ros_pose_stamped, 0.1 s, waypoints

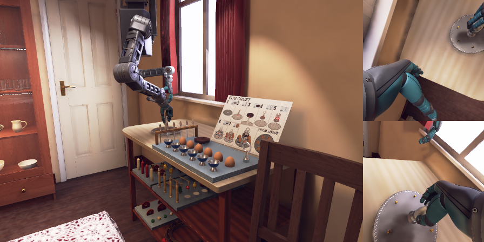R 169 -61 80, 0 0 -100, 55 83 0, 35, tips 15 22 124, 24 72 125, 7 72 125, -10 41 66. L 143 241 203, -69 11 -71, -71 5 70, 96, tips 15 12 123, 21 -106 124, 4 -106 125, -13 -107 122. Base. Camera 163 -1738 436, 7 98 -21, 100 -7 -1
right_pose: {position: {x: 0.1686, y: -0.0610, z: 0.0802}, orientation: {x: 0.288, y: 0.958, z: 0.001, w: 0.001}}
right_gripper: {position: 0.0347}
right_thumb: {thumb_x: 0.0148, thumb_y: 0.0219, thumb_z: 0.1243}
right_index: {index_x: 0.0237, index_y: 0.0715, index_z: 0.1253}
right_middle: {middle_x: 0.0066, middle_y: 0.0718, middle_z: 0.1252}
right_ring: {ring_x: -0.0098, ring_y: 0.0406, ring_z: 0.0657}
left_pose: {position: {x: 0.1434, y: 0.2409, z: 0.2031}, orientation: {x: 0.622, y: -0.685, z: -0.295, w: 0.239}}
left_gripper: {position: 0.0960}
left_thumb: {thumb_x: 0.0151, thumb_y: 0.0120, thumb_z: 0.1231}
left_index: {index_x: 0.0211, index_y: -0.1057, index_z: 0.1242}
left_middle: {middle_x: 0.0040, middle_y: -0.1062, middle_z: 0.1253}
left_ring: {ring_x: -0.0125, ring_y: -0.1069, ring_z: 0.1216}
base: {forward: 0.0000, left: 0.0000, turn_left: 0.000}

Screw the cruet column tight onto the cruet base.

right_pose: {position: {x: 0.1661, y: -0.0616, z: 0.0806}, orientation: {x: 0.007, y: 1.000, z: 0.003, w: -0.005}}
right_gripper: {position: 0.0356}
right_thumb: {thumb_x: 0.0149, thumb_y: 0.0217, thumb_z: 0.1243}
right_index: {index_x: 0.0237, index_y: 0.0714, index_z: 0.1252}
right_middle: {middle_x: 0.0066, middle_y: 0.0720, middle_z: 0.1253}
right_ring: {ring_x: -0.0099, ring_y: 0.0409, ring_z: 0.0654}
left_pose: {position: {x: 0.1429, y: 0.2412, z: 0.2028}, orientation: {x: 0.623, y: -0.684, z: -0.294, w: 0.240}}
left_thumb: {thumb_x: 0.0150, thumb_y: 0.0119, thumb_z: 0.1231}
left_index: {index_x: 0.0211, index_y: -0.1056, index_z: 0.1242}
left_ring: {ring_x: -0.0126, ring_y: -0.1069, ring_z: 0.1215}
base: {forward: -0.0001, left: 0.0000, turn_left: 0.000}
